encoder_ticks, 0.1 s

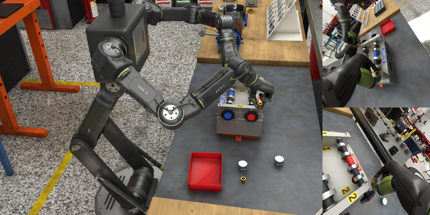R joints 57 25 -44 86 49 -78 9, 597 -108 166, 0 -1 -100, 86 51 0, 2, tips 14 35 124, 16 61 125, 6 44 70, -10 40 63, -21 39 56. L joints 64 48 -64 110 84 -66 -14, 448 109 168, 0 1 -100, -35 94 1, 2, tips 14 -35 123, 16 -60 125, 6 -43 69, -10 -40 61, -21 -39 55. Torso joints 463. Base. Camera 560 -1371 1026, -23 79 -57, 97 22 -7
2702,2330,1544,3023,2601,1165,2153,2,14,35,124,16,61,125,6,44,70,-10,40,63,-21,39,56,2782,2589,1320,3298,3007,1297,1892,2,14,-35,123,16,-60,125,6,-43,69,-10,-40,61,-21,-39,55,463,0,0,2048

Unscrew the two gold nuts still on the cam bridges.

2734,2329,1558,2908,2813,1176,1796,0,17,46,120,18,47,120,6,44,68,-10,40,61,-20,39,55,2770,2605,1308,3408,2775,1284,2293,0,18,-53,116,19,-41,117,6,-43,66,-10,-40,59,-21,-39,54,463,0,0,2048
